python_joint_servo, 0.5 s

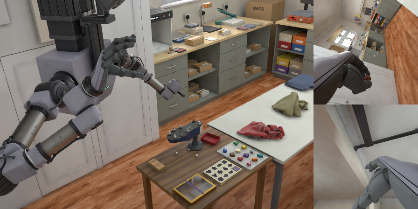R joints 14 71 139 -41 -35 125, 429 -272 940, 91 40 9, 0 -23 97, 96, tips 15 -12 123, 26 105 124, 5 106 125, -16 106 122, -40 102 103. L joints -38 59 68 9 -71 98, 64 829 268, -52 25 -82, 0 -96 -29, 10, tips 15 -33 124, 21 -59 126, 5 -57 125, -12 -43 56, -28 -40 51. Torso joints 689. Base. Camera 847 -1017 1232, -39 80 -46, 91 41 -7
right.servo_j([0.249, 1.242, 2.418, -0.708, -0.619, 2.179])
right.gripper.move(0.096)
right.move_thumb(0.015, -0.012, 0.123)
right.move_index(0.026, 0.105, 0.124)
right.move_middle(0.005, 0.106, 0.125)
right.move_ring(-0.016, 0.106, 0.122)
right.move_little(-0.040, 0.102, 0.103)
left.servo_j([-0.670, 1.031, 1.195, 0.156, -1.232, 1.716])
left.gripper.move(0.010)
left.move_thumb(0.015, -0.033, 0.124)
left.move_index(0.021, -0.059, 0.126)
left.move_middle(0.005, -0.057, 0.125)
left.move_ring(-0.012, -0.043, 0.056)
left.move_little(-0.028, -0.040, 0.051)
torso.move(0.689)
base.move(0.000, 0.000, 0.000)

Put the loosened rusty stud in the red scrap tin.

right.servo_j([0.247, 1.248, 2.416, -0.713, -0.622, 2.189])
left.servo_j([-0.671, 1.031, 1.196, 0.157, -1.229, 1.718])
left.gripper.move(0.000)
left.move_thumb(0.017, -0.046, 0.120)
left.move_index(0.020, -0.048, 0.122)
left.move_middle(0.005, -0.053, 0.124)
left.move_little(-0.027, -0.039, 0.052)
base.move(0.021, -0.008, -0.093)
